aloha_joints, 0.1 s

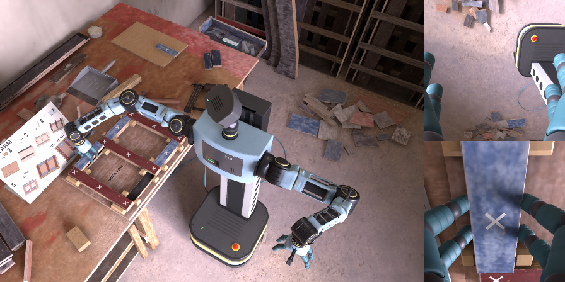R joints 45 96 -64 66 100 -78 -120, 300 -684 858, -7 1 -100, 1 100 1, 43, tips 18 -28 130, 19 30 131, -19 30 131, -19 -29 131. L joints -59 79 86 123 101 -116 115, 310 421 1043, 0 0 -100, 0 -100 0, 112, tips 19 66 131, 19 -66 131, -19 -66 131, -19 66 131. Torso joints 653. Base. Camera 843 398 2382, -50 -31 -81, -51 86 -1
[-1.030, 1.381, 1.509, 2.148, 1.756, -2.018, 2.003, 1.00, 0.019, 0.066, 0.131, 0.019, -0.066, 0.131, -0.019, -0.066, 0.131, -0.019, 0.066, 0.131, 0.792, 1.680, -1.123, 1.155, 1.750, -1.368, -2.092, 0.38, 0.018, -0.028, 0.130, 0.019, 0.030, 0.131, -0.019, 0.030, 0.131, -0.019, -0.029, 0.131, 0.653, 0.000, 0.000, 0.000]

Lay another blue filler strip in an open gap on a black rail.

[-1.030, 1.380, 1.510, 2.148, 1.756, -2.018, 2.003, 1.00, 0.019, 0.066, 0.131, 0.019, -0.066, 0.131, -0.019, -0.066, 0.131, -0.019, 0.066, 0.131, 0.780, 1.705, -1.163, 1.177, 1.804, -1.289, -2.106, 0.25, 0.018, 0.005, 0.116, 0.019, -0.020, 0.102, -0.019, -0.021, 0.100, -0.019, 0.020, 0.102, 0.653, 0.000, 0.000, 0.000]
